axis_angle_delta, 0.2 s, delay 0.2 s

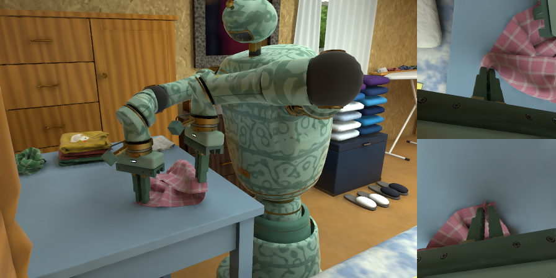R 552 98 834, 0 0 -100, 59 -80 0, 8. L 428 178 892, 8 0 -100, 0 -100 0, 3. Base. Camera 757 789 1204, -48 -83 -30, -87 50 -1

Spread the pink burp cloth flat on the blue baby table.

right position: 0.0 0.1 0.0; rotation: 0.40 0.92 0.00 0.4; gripper: 0.8
left position: 0.0 0.0 0.0; gripper: 0.5
base: 0.0 0.0 0.0
